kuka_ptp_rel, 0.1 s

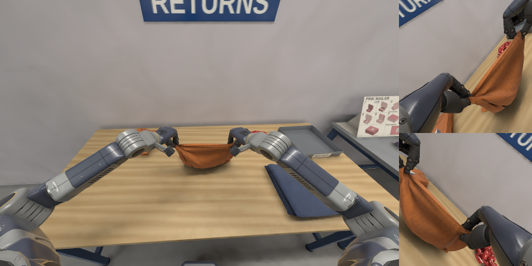R joints 55 63 -77 111 39 -61 33, 551 -148 1068, 31 10 -95, 90 30 33, 0, tips 14 38 124, 24 48 125, 6 49 125, -10 43 56, -22 42 51. L joints 51 69 -81 109 44 -56 34, 552 113 1069, 30 -13 -95, -86 39 -32, 0, tips 15 -42 125, 24 -50 126, 6 -47 126, -10 -43 56, -22 -42 51. Torso joints 635. Base. Head 0 40. Camera 119 0 1506, 76 0 -65, 0 -100 0

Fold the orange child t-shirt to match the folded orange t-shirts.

R: PTP_REL {A1 1.90, A2 -1.70, A3 -1.84, A4 1.84, A5 -1.11, A6 -0.03, A7 -0.32}
L: PTP_REL {A1 1.68, A2 -1.78, A3 -1.69, A4 2.14, A5 -1.86, A6 -0.31, A7 0.40}
